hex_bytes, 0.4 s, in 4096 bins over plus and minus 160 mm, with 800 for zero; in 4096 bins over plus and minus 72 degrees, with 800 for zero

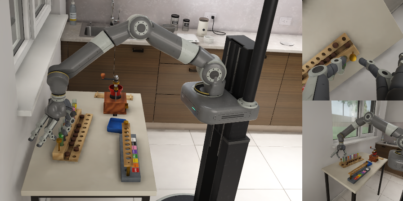R -330 924 1414, 0 100 -1, -65 -1 -76, 36, tips 0 -31 176, 30 125 157, 0 28 178, -30 124 157. Base. Camera 1059, 4 45 89, 100 -9 0

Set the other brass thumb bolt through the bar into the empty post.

7F381480A8027FC7F0C33800800800800800800800800800800800800800800800
